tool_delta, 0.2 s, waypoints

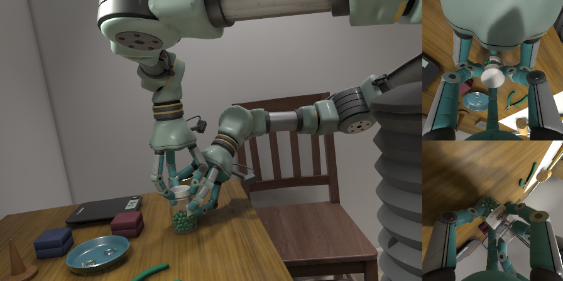R -84 274 702, -56 60 -57, -42 -80 -43, 49, tips 0 -27 145, 30 19 147, -30 16 146. L -95 229 691, -1 100 0, 98 1 -18, 36, tips 0 26 146, 21 -14 145, -23 -13 145. Camera 1067, -3 19 98, 99 13 0

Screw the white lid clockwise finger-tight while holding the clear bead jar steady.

R500502498499501499502t500498500i502501500m499502500 L500500502500500489485t499471485i473526479m536515478
